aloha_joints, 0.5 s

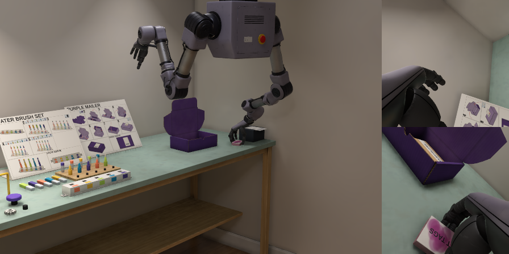R joints -6 19 76 50 -42 -51, 387 -361 15, 1 0 -100, 88 48 1, 45, tips 15 14 124, 23 75 126, 5 75 125, -13 75 122, -33 70 110. L joints 24 0 133 15 -103 -30, 518 234 495, 37 12 -92, -77 59 -24, 96, tips 15 19 119, 27 -112 121, 5 -114 121, -17 -114 118, -41 -109 99. Torso joints 751. Base. Camera -1778 1693 693, 77 -61 -19, -62 -79 0
[0.410, 0.004, 2.317, 0.270, -1.806, -0.528, 1.00, 0.015, 0.019, 0.119, 0.027, -0.112, 0.121, 0.005, -0.114, 0.121, -0.017, -0.114, 0.118, -0.041, -0.109, 0.099, -0.109, 0.336, 1.328, 0.875, -0.729, -0.884, 0.47, 0.015, 0.014, 0.124, 0.023, 0.075, 0.126, 0.005, 0.075, 0.125, -0.013, 0.075, 0.122, -0.033, 0.070, 0.110, 0.751, 0.000, 0.000, 0.000]

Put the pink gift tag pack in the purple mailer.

[0.420, 0.032, 2.301, 0.305, -1.802, -0.494, 1.00, 0.015, 0.020, 0.119, 0.027, -0.113, 0.121, 0.005, -0.113, 0.121, -0.017, -0.113, 0.118, -0.042, -0.109, 0.099, -0.182, 0.379, 1.516, 0.820, -0.791, -0.739, 0.32, 0.016, 0.031, 0.122, 0.022, 0.067, 0.125, 0.005, 0.070, 0.125, -0.013, 0.073, 0.122, -0.033, 0.070, 0.110, 0.751, 0.000, 0.000, 0.000]
